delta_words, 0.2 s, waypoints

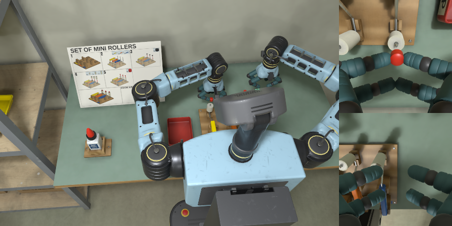R 378 974 767, 0 100 0, 100 0 7, 28, tips 19 -22 109, 19 22 109, -19 22 109, -19 -22 109. L 164 1037 748, -1 100 -1, -100 -1 -6, 11, tips 19 15 109, 19 -12 108, -19 -7 105, -19 7 105. Base. Camera 1992, -2 84 54, 100 2 0

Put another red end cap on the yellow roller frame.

R left 1 open 1t500500500i500500500m500500500r500500500 L right 2 down 1 tipaway 0 close 11t500497498i500506496m500500499r500500499 B500500500
